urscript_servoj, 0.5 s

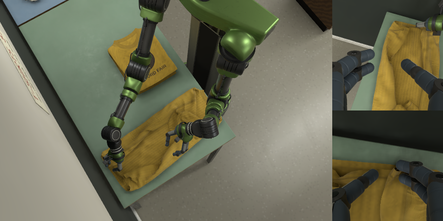R joints -20 35 54 36 -53 86, 744 56 826, 50 0 -87, 0 -100 0, 28, tips 0 -22 145, 12 21 147, -12 24 147. L joints 23 3 142 59 -111 88, 491 256 1068, 67 -3 -74, -4 -100 0, 39, tips 0 29 145, 12 -27 147, -12 -28 147. Torso joints 610. Base. Camera 735 471 2715, -21 -21 -96, -68 73 -1
servoj([-0.3567, 0.6109, 0.9370, 0.6269, -0.9305, 1.5075]) # right
rq_move(199) # right
set_thumb([0.000, -0.022, 0.145]) # right
set_index([0.012, 0.021, 0.147]) # right
set_middle([-0.012, 0.024, 0.147]) # right
servoj([0.4028, 0.0437, 2.4748, 1.0284, -1.9320, 1.5364]) # left
rq_move(175) # left
set_thumb([0.000, 0.029, 0.145]) # left
set_index([0.012, -0.027, 0.147]) # left
set_middle([-0.012, -0.028, 0.147]) # left
set_torso([0.610])
set_base([0.000, 0.000, 0.0000])

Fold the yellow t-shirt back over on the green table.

servoj([-0.3564, 0.6032, 1.0159, 0.5989, -0.9888, 1.5567]) # right
rq_move(172) # right
set_thumb([0.000, -0.029, 0.145]) # right
set_index([0.012, 0.028, 0.147]) # right
set_middle([-0.012, 0.029, 0.147]) # right
rq_move(210) # left
set_thumb([0.000, 0.021, 0.144]) # left
set_index([0.012, -0.021, 0.146]) # left
set_middle([-0.012, -0.021, 0.146]) # left
set_base([0.000, 0.000, -0.0001])
